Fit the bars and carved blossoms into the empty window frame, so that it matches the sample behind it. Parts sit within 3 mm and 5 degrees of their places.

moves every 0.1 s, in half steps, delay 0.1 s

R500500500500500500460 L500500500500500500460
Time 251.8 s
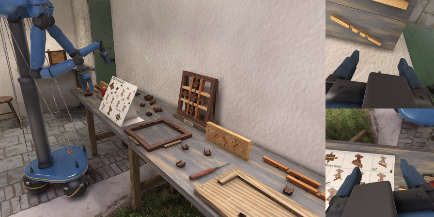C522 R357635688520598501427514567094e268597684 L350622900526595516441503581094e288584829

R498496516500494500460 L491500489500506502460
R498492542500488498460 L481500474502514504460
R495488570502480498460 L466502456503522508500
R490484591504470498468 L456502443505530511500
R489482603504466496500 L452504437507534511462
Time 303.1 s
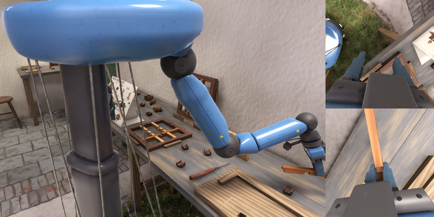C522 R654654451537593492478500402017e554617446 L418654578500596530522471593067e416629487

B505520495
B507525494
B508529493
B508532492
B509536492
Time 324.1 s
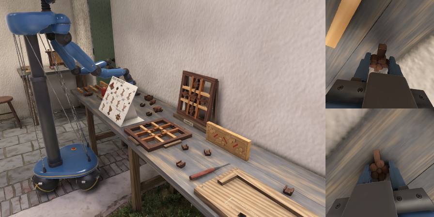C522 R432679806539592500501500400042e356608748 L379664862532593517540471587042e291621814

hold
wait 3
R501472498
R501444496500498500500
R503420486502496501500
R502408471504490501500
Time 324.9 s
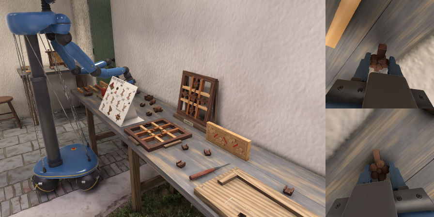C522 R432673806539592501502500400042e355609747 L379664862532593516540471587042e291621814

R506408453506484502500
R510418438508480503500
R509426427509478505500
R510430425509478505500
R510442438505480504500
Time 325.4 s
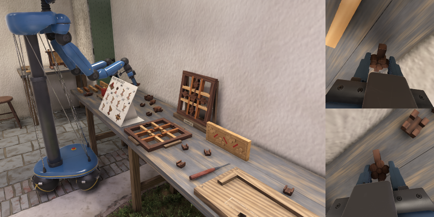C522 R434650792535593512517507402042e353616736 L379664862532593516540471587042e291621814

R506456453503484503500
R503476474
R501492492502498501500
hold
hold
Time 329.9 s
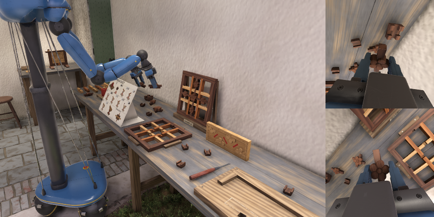C522 R485618655535593511502511401042e393595627 L452641748535593508561471573042e354598725

B505485494
B508474489
B512464485
B514455481
R507504488 B516448478
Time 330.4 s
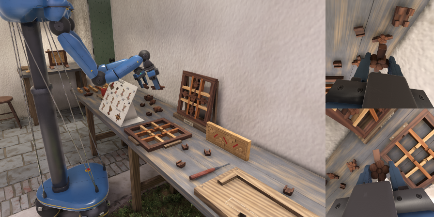C522 R491618640536593509499510401042e398595616 L462641734536593506564471571042e362599715

B517443476
B518440474
B518438473
B519437473
B519437473
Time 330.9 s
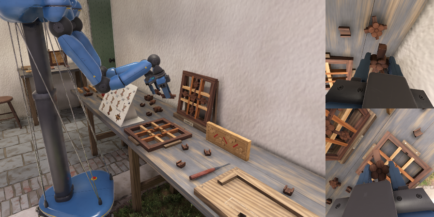C522 R508618593537593506489511401042e412595581 L487641689536593503571471565042e385598683

B518439474
B517443475
B516448477
B514455480
B512463484
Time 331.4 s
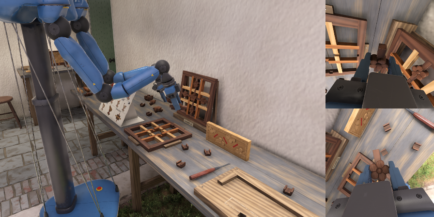C522 R519618546537593503479511403042e423595543 L508641644536593500576471557042e406598647

B509471487
B506480491
B503490496
hold
hold
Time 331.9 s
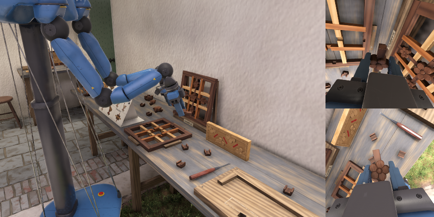C522 R522619529537593502476511404042e426595526 L514641627536593499578471555042e414598631

hold
hold
hold
hold
hold
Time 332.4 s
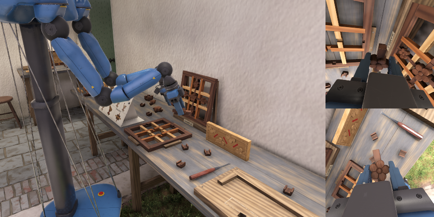C522 R521618531537593501476511403042e426595527 L514641629536593498578471555042e413599632

hold
hold
L498500498
L494508481496500501500
L488518457492502503500
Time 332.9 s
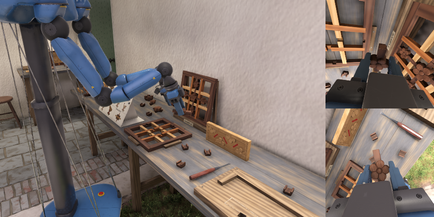C522 R521618531537593501476511403042e426595526 L514641628536593498578471555042e414599631

L480530435489504506500
L475536417485504507500
L474538411485502507500
L474538411485502509500
L474540413483504509500
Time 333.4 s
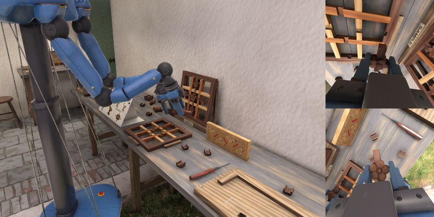C522 R521618530537593501476511404042e426595526 L507652605529594485581484556042e411599627

L476540415483504507500
L477540417485502507500
L478542423485502507500
L480546435487502506500
L482550448491500504500
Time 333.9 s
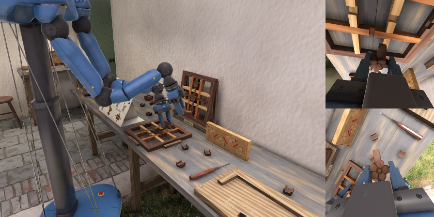C522 R522618530537593501476511404042e426595526 L501663585523593472583496555042e411599623

L490546467494500501500
L496536487
L497518496
hold
hold
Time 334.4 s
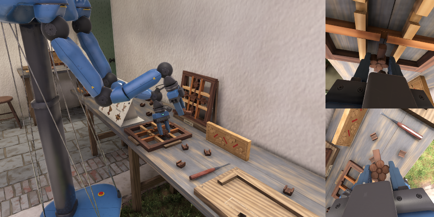C522 R522618530537593501476511404042e426595526 L499672579522592469583499555042e413598621

hold
L502502500496500499500
L504506497493500497500
L504514497
L500518500
L500518500
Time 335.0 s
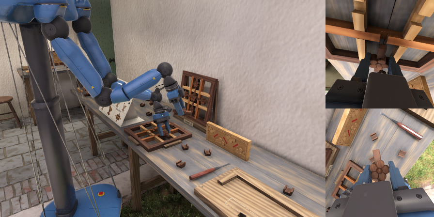C522 R521618530537593501476511404042e426595526 L500674578523591466583500555042e413598621

L498516500
L496510503
L497504505
L499504504502500502500
L498508502505500503500
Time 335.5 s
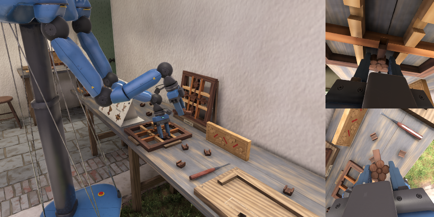C522 R521618530537593501476511404042e426595526 L500677579523591466583500555042e414597621

L498514500505500503500
L500518500
L500510500502500502500
hold
hold
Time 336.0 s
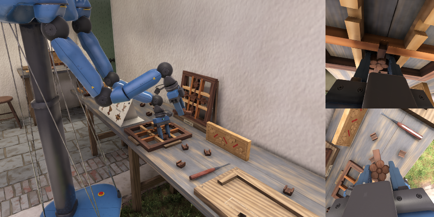C522 R522618530537593501476511404042e426595526 L500680578521592468583500555042e416596620

hold
L498502502500500502510
L498502502500500502505
hold
L500500500502500500500
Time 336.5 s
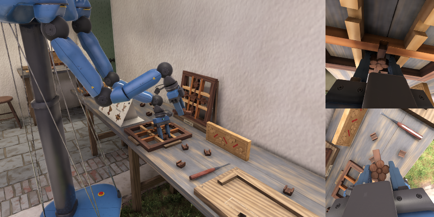C522 R521618530537593501476511404042e426595526 L500680579521592468583501555050e417596620

hold
hold
R496502503 L500496500
R483514517500492500500 L500474500
R466528535498484500500 L501448504
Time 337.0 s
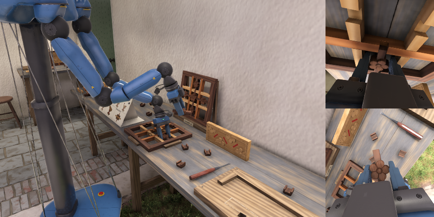C522 R521618531537593501476511404042e426595527 L500680579521593469583500555047e417596620

R449540552496478499500 L500426522504502499500
R438550564496472499500 L500418545508504501531
R433554569496470499500 L503432571513506504500
R433554569498470498500 L505450593515508503500
R435556569498470498500 L506462601517510503500
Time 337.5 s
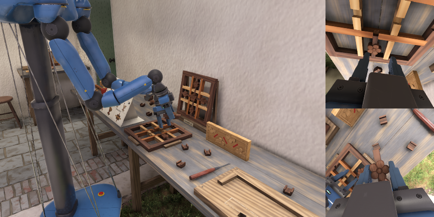C522 R508630545537593506498508400042e411601529 L500662588520594473585497553047e412599623

R435556567498470500500 L507468604519510505500
R435556567498470498500 L507470604519510503500
R435556567498470498500 L507470606519508503500
R433554567496470499500 L505468607521508502500
R433554569498470498500 L507468606520508500500
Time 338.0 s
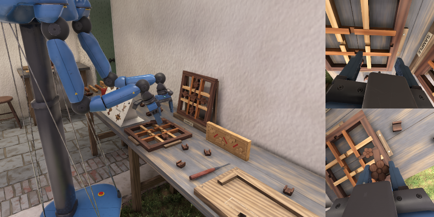C522 R490646564535593514526505404042e395605529 L502653616515598488589492544078e413599630

R437556566498472498500 L507470606518508501500
R440556562498474498500 L505472605519508503500
R447560554500476498500 L503476605518508501500
R457562544500480498500 L499482606514510501500
R472556527500486498500 L493492607513510502500
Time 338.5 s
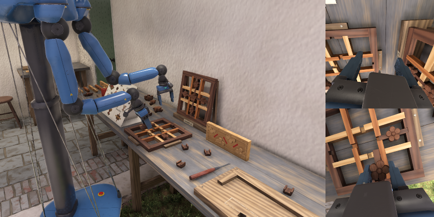C522 R473661581533592520550501413042e386606527 L503645646514599504592485535078e416597636

R486544515 L489502606511510504500
R495524505 L482514603505512505500
L477524598501514506500
L468538591498514509500
L462548584496514509500
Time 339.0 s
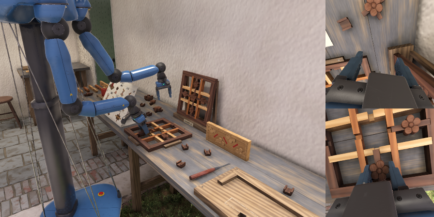C522 R469671585532592522555500417042e385606527 L499647674511599509596487523078e417596645

L461554576494514509500
L462556570492514510500
L467558563494512509500
L473560552495508507500
L481552532497506505500
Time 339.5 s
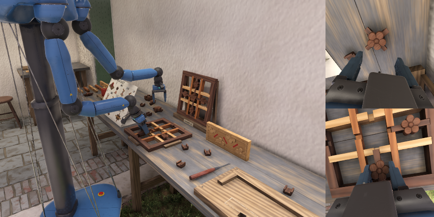C522 R469671585532592522555500417042e385606527 L489662695502600501599497511078e419592656

L491540516
L497522507
L498506500
hold
L500498498500500502500
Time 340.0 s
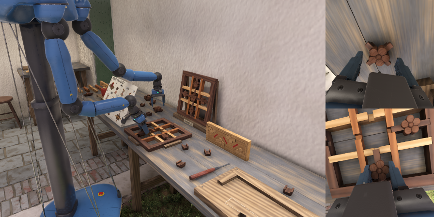C522 R469671585532592522555500417042e385606527 L487671700500600499600500508078e421589660

hold
L500500500
hold
hold
hold
